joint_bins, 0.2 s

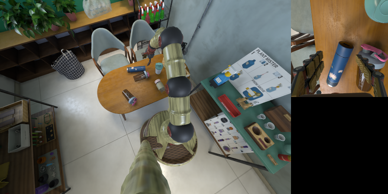R joints -3 55 5 77 21 30 54, 804 86 177, 22 19 -96, -90 -33 -27, 79. Torso joints 213. Camera 37 186 1058, 35 -4 -93, -11 -99 0

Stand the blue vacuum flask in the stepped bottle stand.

128 144 130 111 178 149 114 153 128
